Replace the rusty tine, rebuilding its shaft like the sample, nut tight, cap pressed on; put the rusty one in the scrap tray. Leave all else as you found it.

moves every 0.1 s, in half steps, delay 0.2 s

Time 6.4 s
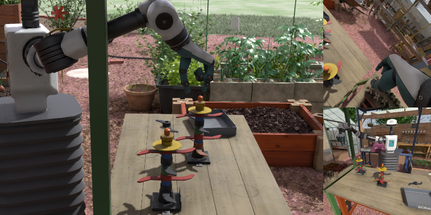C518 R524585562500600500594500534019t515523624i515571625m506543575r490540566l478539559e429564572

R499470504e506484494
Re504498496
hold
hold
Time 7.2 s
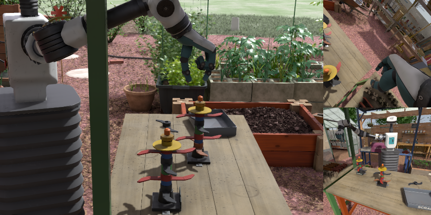C518 R524578562500600500594500534019t515523624i515571625m506543575r491540566l478539559e429556571

B501512495
R496496507 B503525490
B505538484
B507549480
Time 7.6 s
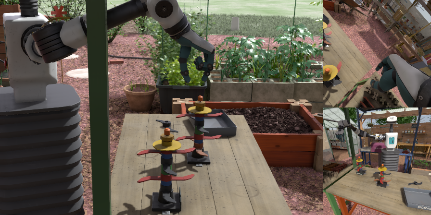C518 R523579562500600501595500533019t515523624i515571625m506543575r491540566l478539559e428556573

B508557478
R494500508 B508563475
B509565473
R496504499 B509565473
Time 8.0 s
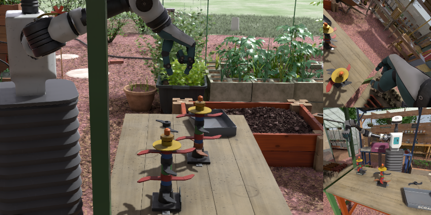C518 R511577578500600500596500527019t515523624i515571625m506543575r491540566l478539559e418556589

B509562475
R501502499 B508558477
B507551479
R501498501 B505541483
